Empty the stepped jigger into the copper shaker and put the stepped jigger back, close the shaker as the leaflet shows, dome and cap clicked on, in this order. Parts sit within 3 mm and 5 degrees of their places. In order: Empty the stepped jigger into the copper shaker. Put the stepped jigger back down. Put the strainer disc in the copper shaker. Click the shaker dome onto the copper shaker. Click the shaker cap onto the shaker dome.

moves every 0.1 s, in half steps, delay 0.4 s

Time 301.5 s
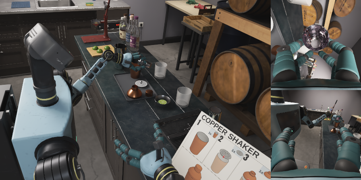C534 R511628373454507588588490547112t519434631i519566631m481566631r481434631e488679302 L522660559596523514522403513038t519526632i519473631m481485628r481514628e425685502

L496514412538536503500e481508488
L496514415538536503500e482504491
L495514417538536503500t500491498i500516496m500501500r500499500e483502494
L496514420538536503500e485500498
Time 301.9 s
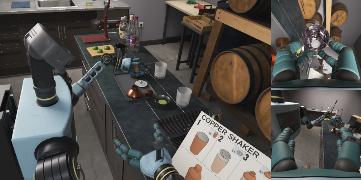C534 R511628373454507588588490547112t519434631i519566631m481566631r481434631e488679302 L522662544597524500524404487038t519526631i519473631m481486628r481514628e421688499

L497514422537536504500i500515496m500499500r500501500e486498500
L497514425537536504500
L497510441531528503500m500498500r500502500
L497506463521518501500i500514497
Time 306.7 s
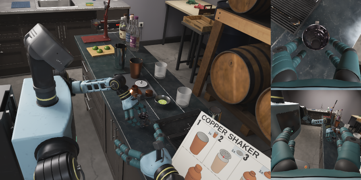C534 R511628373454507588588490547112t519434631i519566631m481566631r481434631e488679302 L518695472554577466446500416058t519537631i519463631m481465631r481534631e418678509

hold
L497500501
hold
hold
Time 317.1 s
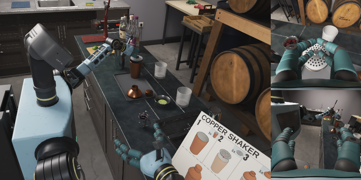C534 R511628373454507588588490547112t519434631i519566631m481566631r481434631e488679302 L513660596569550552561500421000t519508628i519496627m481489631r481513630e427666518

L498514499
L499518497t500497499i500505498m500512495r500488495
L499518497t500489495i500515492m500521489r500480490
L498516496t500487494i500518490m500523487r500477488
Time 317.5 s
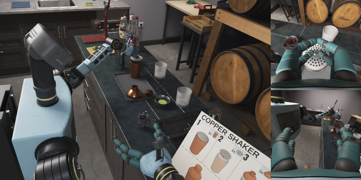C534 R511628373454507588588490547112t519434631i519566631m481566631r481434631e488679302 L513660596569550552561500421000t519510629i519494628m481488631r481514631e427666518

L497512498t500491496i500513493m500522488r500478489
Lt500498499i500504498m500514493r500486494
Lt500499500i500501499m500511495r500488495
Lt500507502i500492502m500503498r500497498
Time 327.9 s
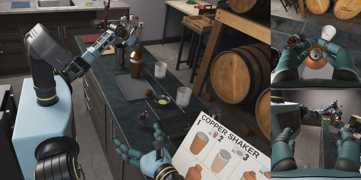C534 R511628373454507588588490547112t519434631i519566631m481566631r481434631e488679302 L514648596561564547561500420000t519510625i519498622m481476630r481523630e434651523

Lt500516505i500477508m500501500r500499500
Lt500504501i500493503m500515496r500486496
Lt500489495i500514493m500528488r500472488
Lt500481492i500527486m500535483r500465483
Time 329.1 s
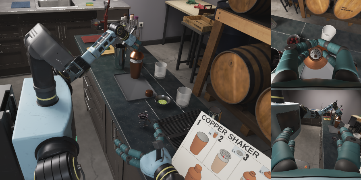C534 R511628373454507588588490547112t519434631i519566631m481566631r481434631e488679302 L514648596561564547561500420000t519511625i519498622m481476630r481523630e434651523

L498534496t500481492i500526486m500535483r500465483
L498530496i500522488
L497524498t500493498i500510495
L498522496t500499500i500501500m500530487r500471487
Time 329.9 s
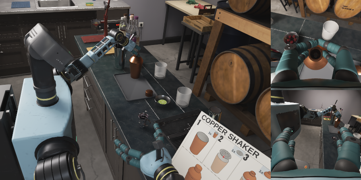C534 R511628373454507588588490547112t519434631i519566631m481566631r481434631e488679302 L514657596561564547561500420000t519510625i519499622m481476630r481523630e431655522

Lt500489496i500514493m500529488r500472488
Lt500480492i500527486m500535483r500466483
Li500522488m500535483
Lt500494497i500510495m500534484r500467484
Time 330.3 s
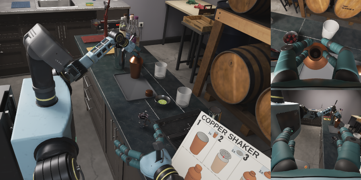C534 R511628373454507588588490547112t519434631i519566631m481566631r481434631e488679302 L514659596561564547561501420023t519523630i519483628m481475630r481524630e431656522

Lt500498499i500504498m500532485r500469485
Lt500504502i500495503m500524492r500477492
Lt500510504i500487506m500514496r500487497
Lt500515505i500478508m500504500r500497500
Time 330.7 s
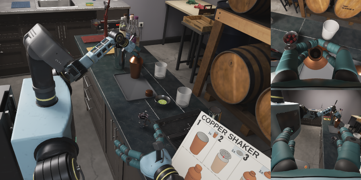C534 R511628373454507588588490547112t519434631i519566631m481566631r481434631e488679302 L514659596561564547561501421000t519510625i519499621m481476630r481523630e431656522

Lt500507502i500490504m500513496r500488497
Lt500492496i500510494m500527489r500474489
Lt500482492i500525486m500535483r500466483
Li500522488
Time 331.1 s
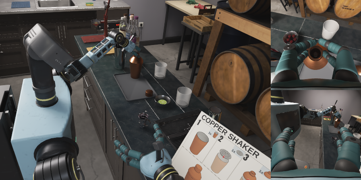C534 R511628373454507588588490547112t519434631i519566631m481566631r481434631e488679302 L514659596561564547561501421007t519516628i519492625m481476630r481523630e431656522

Lt500492497i500512494r500467484
Lt500501501i500499502m500528489r500474489
Lt500507503i500490505m500518494r500483494
Lt500513504i500482507m500508498r500493498
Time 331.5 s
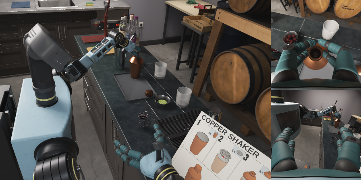C534 R511628373454507588588490547112t519434631i519566631m481566631r481434631e488679302 L514659596561564547561501421000t519510625i519498621m481476630r481523630e431656522

Lt500513504i500482507m500506499r500495499
Lt500499500i500501500m500521493r500481494
Lt500485494i500520489m500534485r500468485
Lt500482493i500525487m500535484r500466484
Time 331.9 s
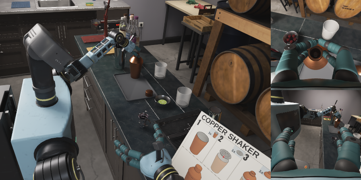C534 R511628373454507588588490547112t519434631i519566631m481566631r481434631e488679302 L514659596561564547561501421003t519514626i519495624m481476630r481523630e431656522

L499510502t500488495i500518491
L500504500t500498500i500504499m500532486r500469487
L500496500t500504502i500495503m500523492r500478492
L499488502t500510504i500486506m500514497r500488497
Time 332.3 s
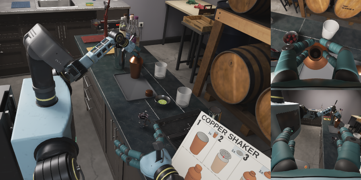C534 R511628373454507588588490547112t519434631i519566631m481566631r481434631e488679302 L514659596561564547561501421001t519512626i519495624m481476630r481523630e431656522

L497486501t500515505i500478508m500503500r500498500
L498486499t500506502i500490504m500513497r500488497
Lt500492497i500510495m500527489r500474490
L496490495t500481492i500525486m500536483r500465483
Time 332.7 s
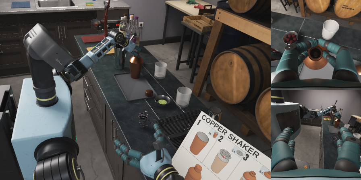C534 R511628373454507588588490547112t519434631i519566631m481566631r481434631e488679302 L514658596561564547561500421000t519512626i519497623m481476630r481523630e431656522

Li500523488m500535483r500466483
Lt500492496i500512493m500534483
Lt500501501i500499501m500527488r500473488
Lt500507503i500491505m500518494r500482494
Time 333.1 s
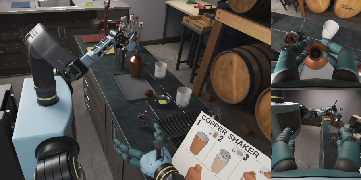C534 R511628373454507588588490547112t519434631i519566631m481566631r481434631e488679302 L514657596561564546561500420011t519516628i519489626m481476631r481523630e431655522

Lt500513505i500482507m500508498r500492498
L498502496t500512504i500483506m500507498r500493498
L498506496t500499500i500500499m500520493r500480493
L498506496t500485494i500520490m500533485r500467485
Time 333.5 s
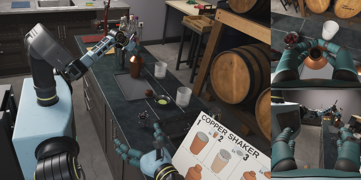C534 R511628373454507588588490547112t519434631i519566631m481566631r481434631e488679302 L514657596561564547561500420000t519511626i519498622m481476631r481523630e431655522

Lt500483492i500523488m500534483r500466483
Lt500495497i500509496m500525490r500476490
L498500496t500515504i500482507m500505498r500495498
Lt500524506i500468509m500491500r500510500
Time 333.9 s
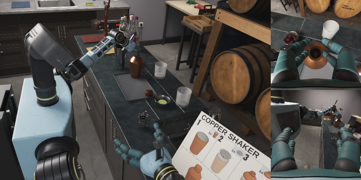C534 R511628373454507588588490547112t519434631i519566631m481566631r481434631e488679302 L514658596561564547561500420017t519519629i519486627m481476631r481523631e431655522

Lt500522505i500468508m500489500r500512500
Lm500488501r500513501
Li500490502m500493501r500507501
Lm500498500r500502500
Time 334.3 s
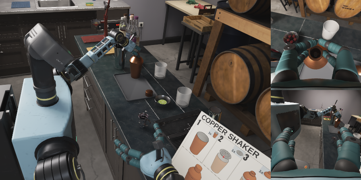C534 R511628373454507588588490547112t519434631i519566631m481566631r481434631e488679302 L514658596561564547561500420009t519517627i519492625m481475630r481524630e431655522

Li500499500
Lm500501500r500499500
hold
hold
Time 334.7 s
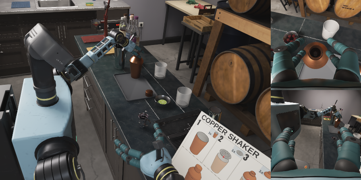C534 R511628373454507588588490547112t519434631i519566631m481566631r481434631e488679302 L514658596561564547561500420053t519534631i519466631m481465631r481535631e431655522

L496498495t500501500i500499500m500499500r500501500e505508496
L489496488501500498500t500504500i500496500m500496500r500504500e490512496
L476492478502502497500e474518496
L459488460501506494500e449526492
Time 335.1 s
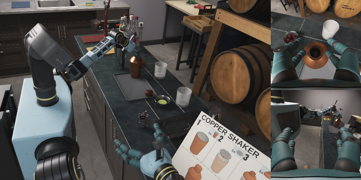C534 R511628373454507588588490547112t519434631i519566631m481566631r481434631e488679302 L514658596561564547561500420053t519535631i519465631m481465631r481535631e431655522

L444486442503510492500e437540484
L448492425503512492500e440554475
L463504416504514493500e453564466
L493522406505516492500
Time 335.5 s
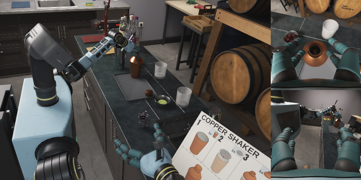C534 R511628373454507588588490547112t519434631i519566631m481566631r481434631e488679302 L512658594562563547560500420059t519538631i519463631m481463631r481537631e429657521

R501500498 L519540398505516492500
L541552393505518489500
L553558392505518489500
L563562395505520489500e500558451
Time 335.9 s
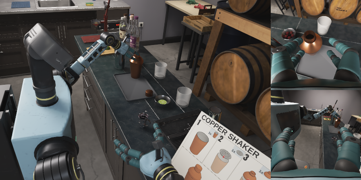C534 R510628373454507588588490547112t519434631i519566631m481566631r481434631e488679302 L505657583568559544555499416061t519538631i519462631m481462631r481538631e420665518

L571566401506520487500e508554453
L577568407506520487500e514548455
L581568412506520487500e518542459
L579562419506518487500
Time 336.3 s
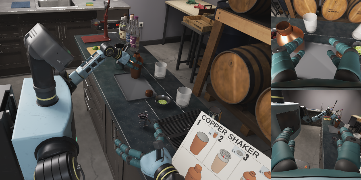C534 R511628373454507588588490547112t519434631i519566631m481566631r481434631e488679302 L511665566574554539547500412061t519538631i519462631m481462631r481538631e416676510

L572556427505516489500
L557544443504512490500
L540532459503510492500
L522518476
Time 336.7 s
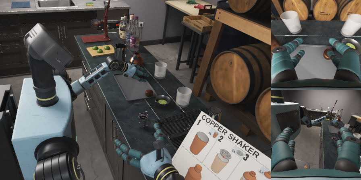C534 R511628373454507588588490547112t519434631i519566631m481566631r481434631e488679302 L524676551582547533537500407061t519538631i519462631m481462631r481538631e418684503

hold
L500502496
hold
L498500499
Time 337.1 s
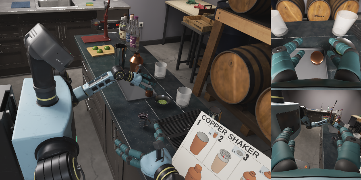C534 R511628373454507588588490547112t519434631i519566631m481566631r481434631e488679302 L534683542586543528531500405061t519538631i519462631m481462631r481538631e421688499

hold
hold
hold
L499498502
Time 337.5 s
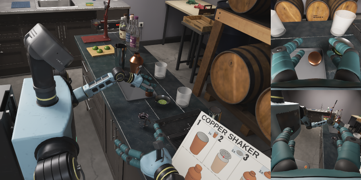C534 R511628373454507588588490547112t519434631i519566631m481566631r481434631e488679302 L535684541587542528530500405061t519538631i519462631m481462631r481538631e421688498

hold
hold
L497500501
hold
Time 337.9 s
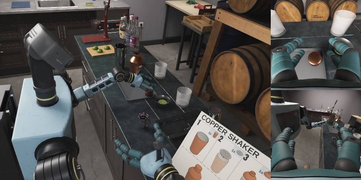C534 R511628373454507588588490547112t519434631i519566631m481566631r481434631e488679302 L535684541587542527530500405061t519538631i519462631m481462631r481538631e421688498

hold
L497510501
L497524501
L497538501
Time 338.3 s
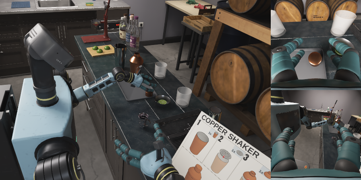C534 R511628373454507588588490547112t519434631i519566631m481566631r481434631e488679302 L535684542587542527530500405061t519538631i519462631m481462631r481538631e421688498

L497544501t500499500i500501500m500501500r500499500
L497542501t500495500i500507500m500507500r500493500
L497536501i500505500m500505500r500495500
L498522499t500488500i500512500m500512500r500488500
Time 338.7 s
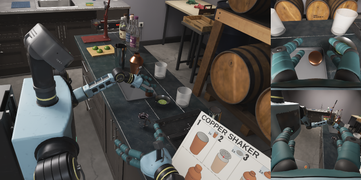C534 R511628373454507588588490547112t519434631i519566631m481566631r481434631e488679302 L535686542587542527530500405061t519538631i519462631m481462631r481538631e421688498

L498512499t500488500i500511500m500511500r500489500
Lt500492499i500513498m500513498r500487498
Lt500485496i500525492m500526492r500474492
L498500499499500502500t500479491i500534484m500538483r500463483
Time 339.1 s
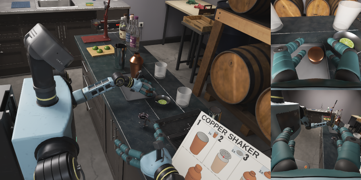C534 R511628373454507588588490547112t519434631i519566631m481566631r481434631e488679302 L535693542587542527530500405052t519534631i519466631m481466631r481534631e420689496

Lt500483493i500526487m500536484r500465484
Lt500495498i500509496m500530488r500470488
Lt500513506i500478509m500505500r500495500
Lm500506500
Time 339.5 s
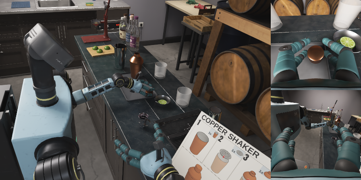C534 R511628373454507588588490547112t519434631i519566631m481566631r481434631e488679302 L535694542587542527530500405018t519519629i519485628m481472631r481528631e419690496

Lm500508500r500493501
Lr500492499
Lm500511498r500491499
L497494505i500499501m500512498r500490498
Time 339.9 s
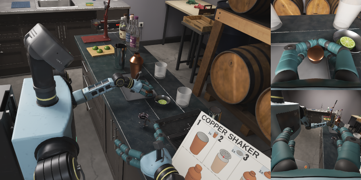C534 R511628373454507588588490547112t519434631i519566631m481566631r481434631e488679302 L535694542586543527530500405008t519516628i519491626m481471631r481528631e420690496

L494484513500498500500m500513498r500489498e504500500
L489466526500494500500m500513497r500488497
L481442538501490498500m500514497r500487497
L474420552501488498500m500515496r500486497
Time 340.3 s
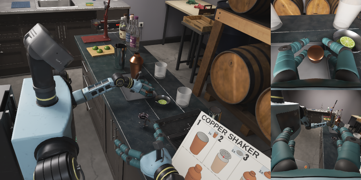C534 R511628373454507588588490547112t519434631i519566631m481566631r481434631e488679302 L534694542586543527530500405029t519523631i519477630m481471632r481528632e420689496

L470404564501486498500m500516496r500485497
L467396571500484500500m500517496r500484496
L465392575500482500500r500483496e520462543
L465392579500482500500m500518495r500482495e522458544
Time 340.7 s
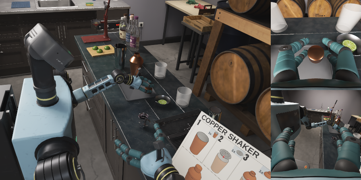C534 R511628373454507588588490547112t519434631i519566631m481566631r481434631e488679302 L533688546585543530533500406029t519523631i519477631m481472632r481528632e420689497

L464394581500482500500m500519495r500481495e524454545
L463398585500482500500m500519494r500480494e522448547
L462402592502482501500m500520494r500479494e521442546
L461410593502482501500m500521493r500478493
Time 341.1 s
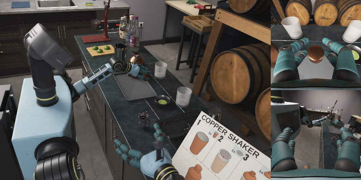C534 R511628373454507588588490547112t519434631i519566631m481566631r481434631e488679302 L528672558583542537541500409029t519523631i519477631m481473632r481528632e422684504

L461418593503482499500m500522493r500477493
L462438592501484498500
L462464592501484498500m500523492r500476492
L466488580500486500500r500475491
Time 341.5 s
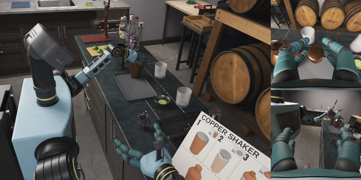C534 R511628373454507588588490547112t519434631i519566631m481566631r481434631e488679302 L522656573578543545550500413029t519523631i519477631m481473632r481528632e425676511

L471502565500488500500m500524492r500474491e506484509
L481506542m500525492r500473491
L489506521m500526491r500473490
Lm500527491r500472490
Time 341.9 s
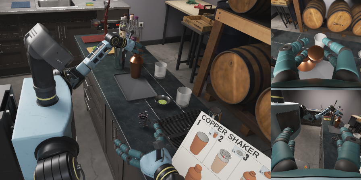C534 R511628373454507588588490547112t519434631i519566631m481566631r481434631e488679302 L516647588574542552557500418029t519523631i519477631m481473632r481528632e427666517

Lm500527490r500472489
Lm500528490r500471489
Lm500529489r500470488
Lm500530489
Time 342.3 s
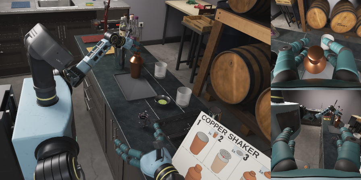C534 R511628373454507588588490547112t519434631i519566631m481566631r481434631e488679302 L513648595572543554560500420029t519523631i519477631m481473632r481527632e428664518

Lm500530488r500469488
L498498496m500531488r500469487
Lm500532487r500468487
Lr500467486
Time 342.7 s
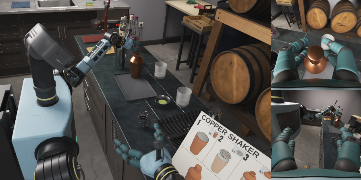C534 R511628373454507588588490547112t519434631i519566631m481566631r481434631e488679302 L513648596572543555561500420029t519523631i519477631m481473632r481527632e428664518

L498496496m500533487
Lm500534486r500466485
hold
Lm500535485r500465485
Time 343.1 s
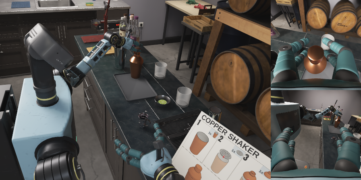C534 R511628373454507588588490547112t519434631i519566631m481566631r481434631e488679302 L513648595572543555561500420029t519523631i519477631m481473632r481527632e428664518

L498500499m500536485r500464484
L500506500m500536484
L501514503m500537484r500463483
L501520503m500538483
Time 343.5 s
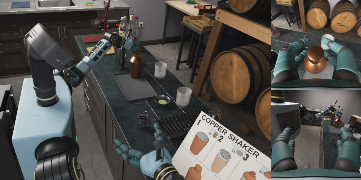C534 R511628373454507588588490547112t519434631i519566631m481566631r481434631e488679302 L513648595572543555561500420029t519523631i519477631m481473632r481527632e428664518

L499522502503498499500r500462482
L498522499m500539482
L497522498r500461482
L498520496500500500500m500540482
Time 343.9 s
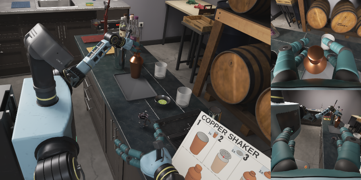C534 R511628373454507588588490547112t519434631i519566631m481566631r481434631e488679302 L513649596572543555561500420029t519523631i519477631m481473632r481527632e428664518

L499520497m500540481r500460481
L499520497m500541481
L499520497
L500520500r500459481
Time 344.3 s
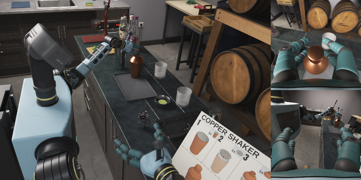C534 R511628373454507588588490547112t519434631i519566631m481566631r481434631e488679302 L513653596572542556561500421029t519523631i519477631m481473632r481527632e427666517

hold
L501518503
hold
hold
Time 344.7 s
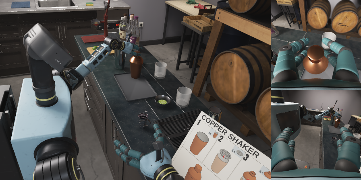C534 R511628373454507588588490547112t519434631i519566631m481566631r481434631e488679302 L513654595572541556561501421029t519523631i519477631m481473632r481527632e427667517

hold
hold
hold
L501510503
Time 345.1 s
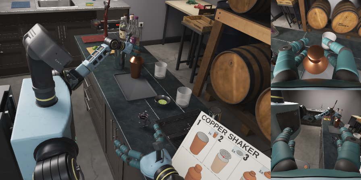C534 R511628373454507588588490547112t519434631i519566631m481566631r481434631e488679302 L513654596572541556561501421029t519523631i519477631m481473632r481527632e427668517

L501502503
L499494502
L500488500e508496503
L498486499
